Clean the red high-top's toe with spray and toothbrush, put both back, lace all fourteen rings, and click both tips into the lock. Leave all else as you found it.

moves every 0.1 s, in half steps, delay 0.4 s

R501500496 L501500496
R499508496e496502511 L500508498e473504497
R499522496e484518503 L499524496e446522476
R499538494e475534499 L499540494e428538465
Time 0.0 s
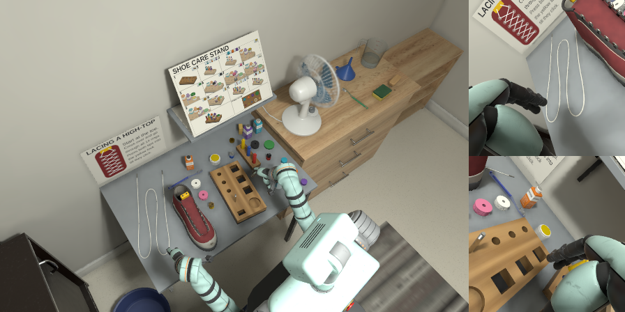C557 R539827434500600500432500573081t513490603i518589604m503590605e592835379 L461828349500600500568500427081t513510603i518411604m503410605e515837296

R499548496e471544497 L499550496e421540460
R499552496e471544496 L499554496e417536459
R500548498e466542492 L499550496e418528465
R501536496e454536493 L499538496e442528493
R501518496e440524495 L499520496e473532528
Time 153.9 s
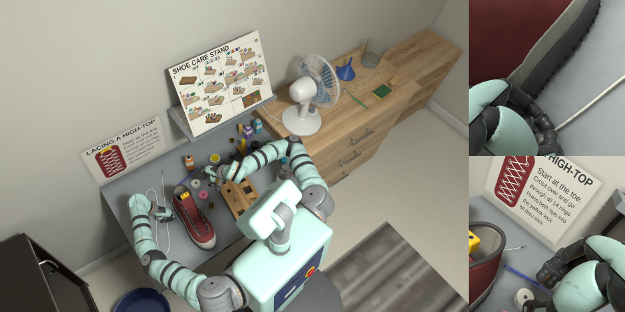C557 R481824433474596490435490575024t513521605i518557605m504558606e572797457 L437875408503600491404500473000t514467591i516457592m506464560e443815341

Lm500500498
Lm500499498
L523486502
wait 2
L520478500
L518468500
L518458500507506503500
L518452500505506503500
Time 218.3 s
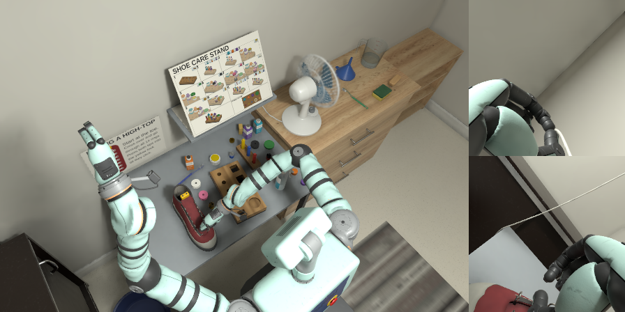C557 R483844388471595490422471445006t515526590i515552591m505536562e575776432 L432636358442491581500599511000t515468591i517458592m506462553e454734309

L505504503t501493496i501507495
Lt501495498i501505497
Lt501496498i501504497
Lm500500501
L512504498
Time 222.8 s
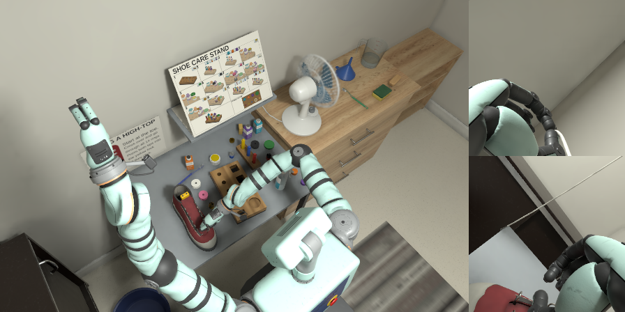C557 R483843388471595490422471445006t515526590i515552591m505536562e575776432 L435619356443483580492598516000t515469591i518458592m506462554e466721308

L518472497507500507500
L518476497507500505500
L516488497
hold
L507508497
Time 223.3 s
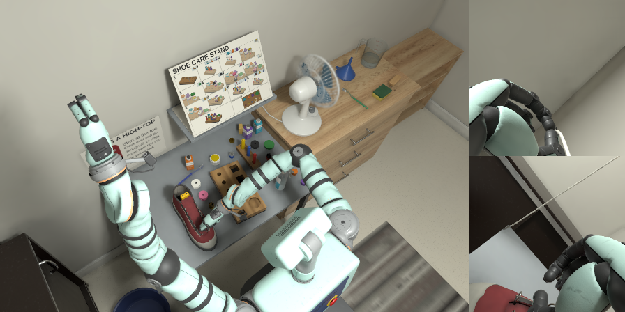C557 R483844388472595490422471445006t515526590i515552591m505536562e575776432 L435616356443480580491598519000t515469591i518458592m506462554e469718308

hold
hold
L511508496500500502500
hold
hold
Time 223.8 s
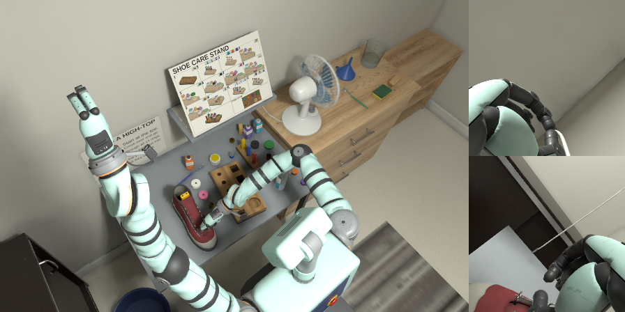C557 R483843388471595490422471445006t515526590i515552591m505536562e575776432 L437611356444476579489597522000t515469591i518458592m506462554e474714308

hold
hold
hold
hold
hold
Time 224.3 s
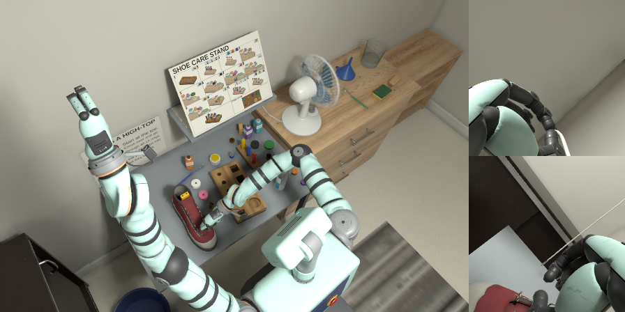C557 R483843388471595490422471445006t515526590i515552591m505536562e575776432 L437611356444476579489597522000t515469591i518458592m506462554e473714308

hold
hold
hold
L508516498
L508524500498500498500
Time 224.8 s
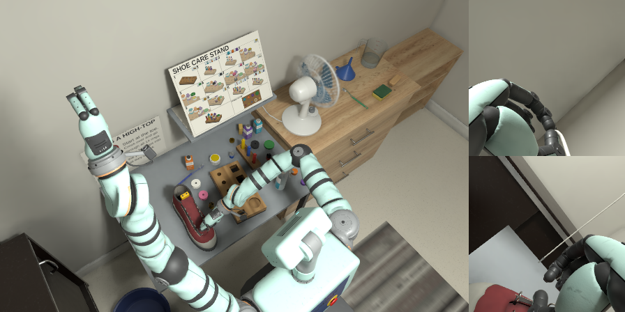C557 R483843388471595490422471445006t515526590i515552591m505536562e575776432 L437611356444476579489597522000t515469591i518458592m506462554e473714308

L506528501
L506528499498500498500
L506526499498500498500
L506524501498502498500
L503526506495502497500e484522511
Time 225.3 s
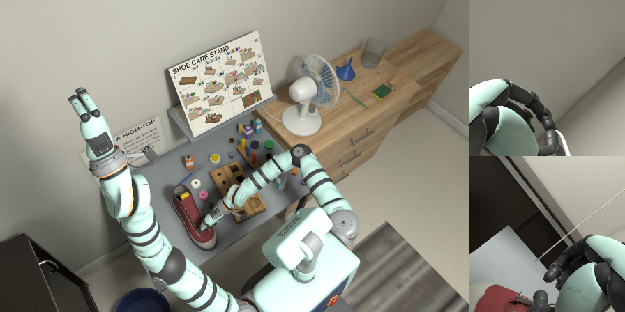C557 R483843388471595490422471445006t515526590i515552591m505536562e575776432 L437613356443476579489597521000t515469591i518458592m506462554e471717309

L496528511495500497500
L487534519493500497500
L481540526493500495500
L476546533493500495500
L473550538491502496500
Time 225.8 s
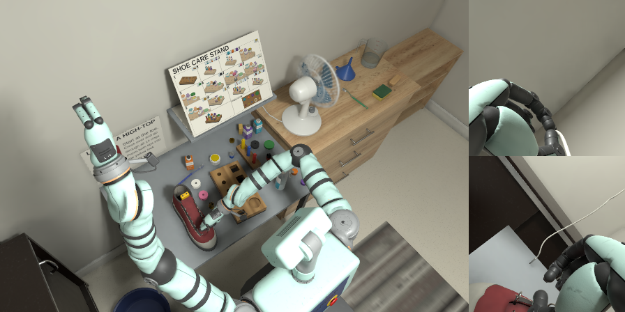C557 R483843388471595490422471445006t515526590i515552591m505536562e575776432 L436620357443480580491598519000t515469591i518458592m506462554e465722309

L473552538491502494500
L473552538493500493500
L475552538493500495500
L473554538491500494500
L473556540491502494500
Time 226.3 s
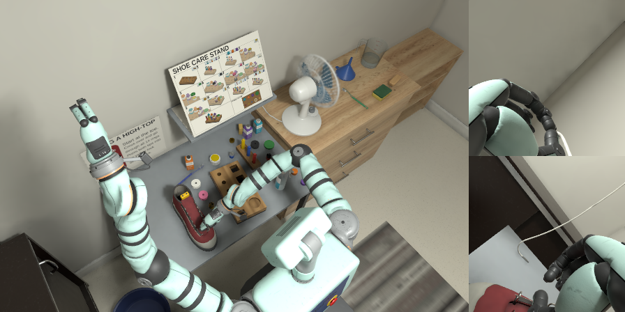C557 R483843388471595490422471445006t515526590i515552591m505536562e575776432 L429631366442487581495599512000t515469591i518458592m506462554e459729311

L475558541493502495500
L476560543493500495500
L476562545491500494500
L476562545491500494500
L478560543493500493500
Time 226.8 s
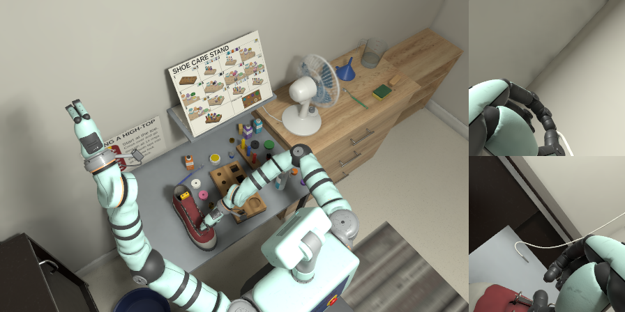C557 R483843388471595490422471445006t515526590i515552591m505536562e575776432 L419645377442497581501600505000t515469591i518458592m506462554e454738314

L482562544493502493500
L487564547491502494500
L495564548491500494500
L503564546491500494500
L516564540491500494500
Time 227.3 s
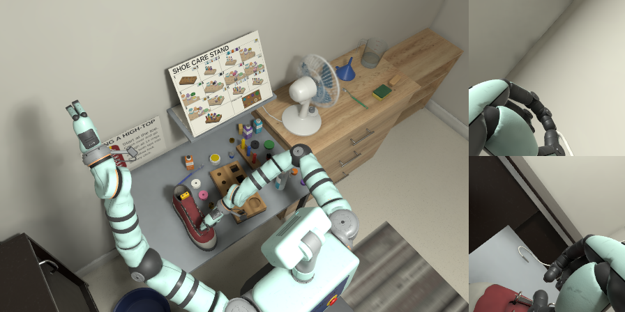C557 R483843388471595490422471445006t515526590i515552591m505536562e575776432 L410662390442506581507600498000t515469591i518458592m506462554e451747318

L526564530491500494500
R511502482 L538564515491502494500e497540517
L549562499490502492500t500495498i499505497
L551558478488500492500t501494497i500506496m500500499
L552552461488500492500
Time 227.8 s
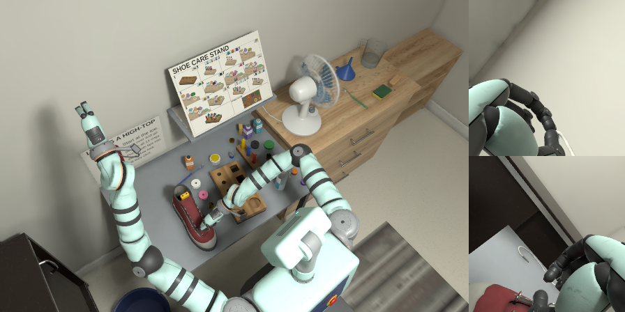C557 R483843388471595490422471445006t515526590i515552591m505536562e575776432 L408680404442516580513599489000t515469591i518458592m506462554e450756323

L552550455490500492500t502493496i502507495
L550550452490500492500t502492496i502508495m500500499
L550548452488502492500
L550548454488502492500
L550546452488500492500
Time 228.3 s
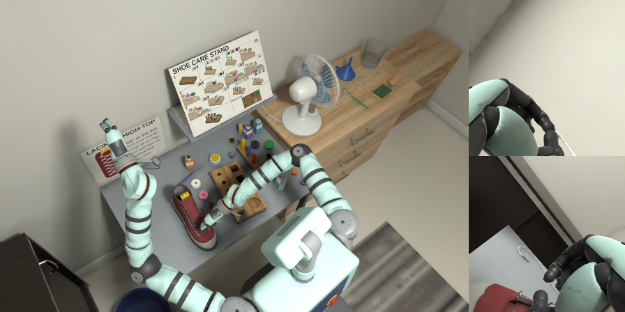C557 R483843388471595490422471445006t515526590i515552591m505536562e575776432 L419697402444527578519596480000t514469591i516458592m506462554e446769321

L550546454491500494500t502491495
L547542458493500493500
L542538463493500495500e498526490
L543536467493500497500e498526488
L542536465495500497500
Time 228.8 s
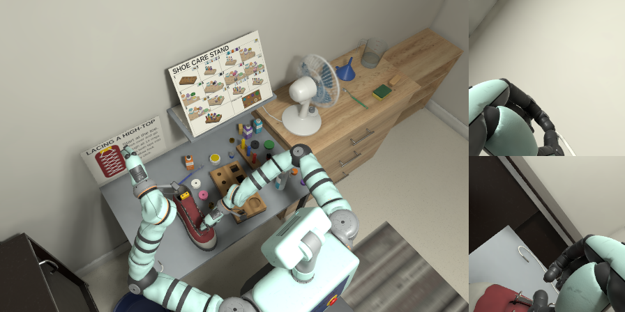C557 R483844388471595490422471445006t515526590i515552591m505536562e575776432 L432711389446538575525593472000t514468591i516458592m506462553e443779316

L542536465495502495500
L543536467495502495500
L543536467495500497500
L541532468495500497500
L528518478
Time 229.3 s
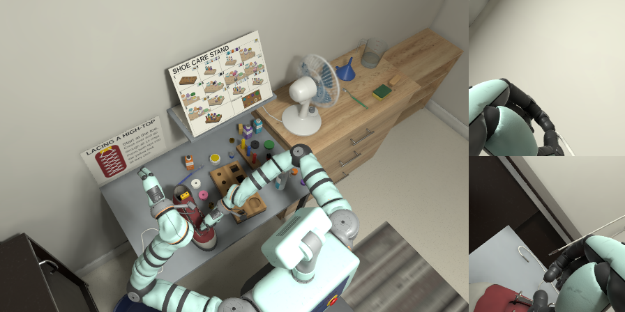C557 R483844388471595490422471445006t515526590i515552591m505536562e575776432 L443722380447543573528590467000t514468591i516458592m506462553e442785312

hold
Lt502493496i502507495
Lt501495498i501505497
Lt501496498i501504497
Lm500500501
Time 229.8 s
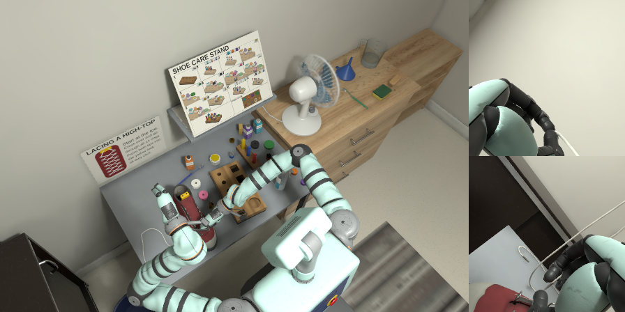C557 R483844388471595490422471445006t515526590i515552591m505536562e575776432 L451731372448546572529589465000t514468591i516458592m506462553e442788310

hold
L505498495
hold
Lm500500501
hold
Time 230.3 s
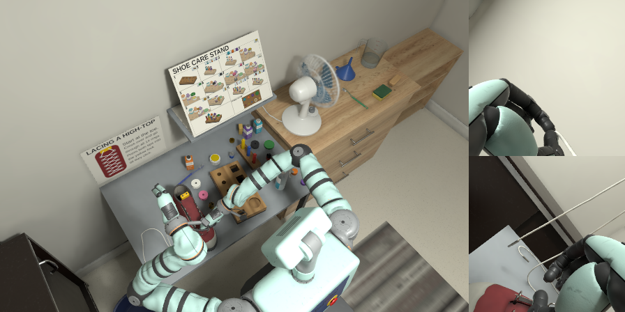C557 R483844388471595490422471445006t515526590i515552591m505536562e575776432 L451731372448546572530588464000t514469591i516458592m506462553e442788311

hold
hold
hold
hold
hold
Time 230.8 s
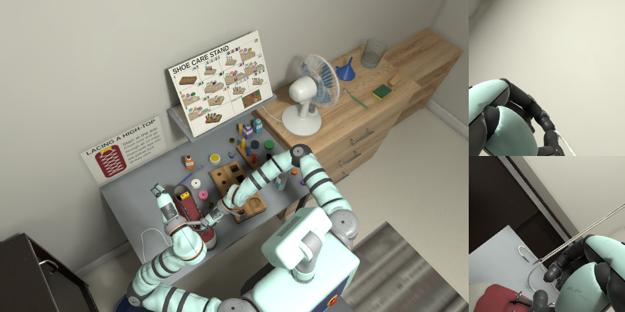C557 R483844388471595490422471445006t515526590i515552591m505536562e575776432 L451731372448546572530589464000t514469591i516458592m506462554e441788310

hold
hold
hold
hold
hold
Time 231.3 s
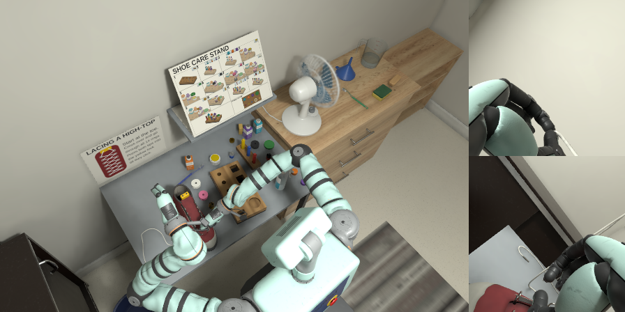C557 R483844388471595490422471445006t515526590i515552591m505536562e575776432 L451731372448546572530589464000t514469591i516458592m506462555e441788310

hold
L511510494497500496500
L515522493495500495500
L517528491495500495500
L518526490495502495500
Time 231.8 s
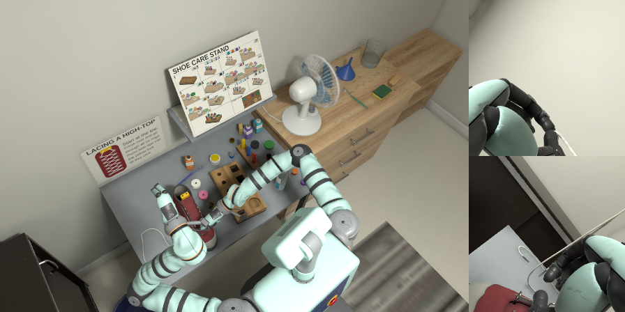C557 R483844388471595490422471445006t515526590i515552591m505536562e575776432 L451731372448546572530589464000t514469591i516458592m506462555e441788310

L517524491493502495500
L513524493
L511520496495500497500
L509516496495500495500
L507516497
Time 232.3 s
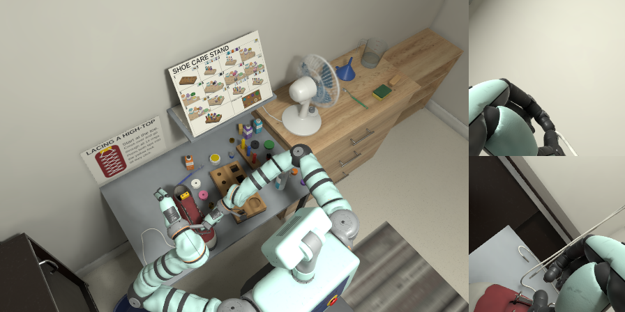C557 R483844388471595490422471445006t515526590i515552591m505536562e575776432 L453737371450551571533586461000t514469591i516458592m506462555e442791309

L506516499497500496500
L498518509495500497500
L489522518495500497500
L486524523495500497500
L485526527
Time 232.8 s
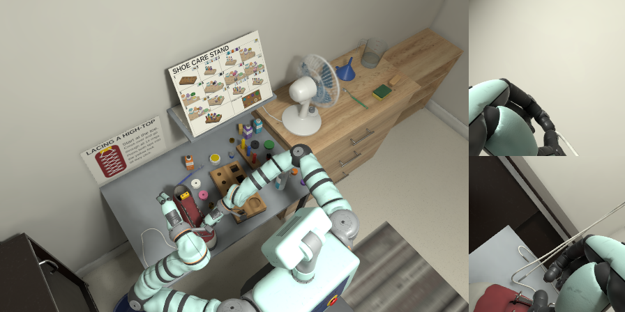C557 R483844388471595490422471445006t515526590i515552591m505536562e575776432 L454743371452555568535584458000t514469591i516458592m506462555e442794308

L482534532497500496500
L476542535495500497500
L475546538495500497500
L473548540497500496500t501495498i501505497
L473548540497500496500t501494497i501506496m500500499
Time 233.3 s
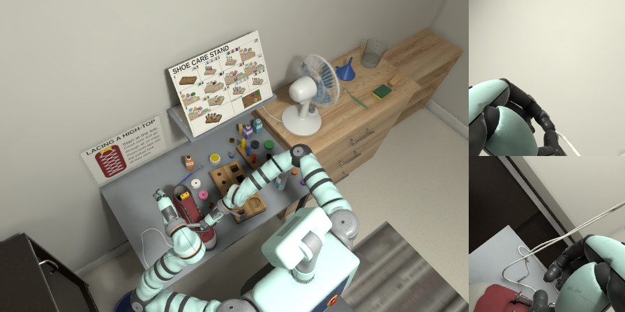C557 R483844388471595490422471445006t515526590i515552591m505536562e575776432 L449750377453558566537581455000t514469591i516458592m506462555e443800307

L471550540495500497500t501493497
L472550542t501493496i501507495
L472550542498502498500t501492496i500508495m500500499
L472554542497502496500
L472556542
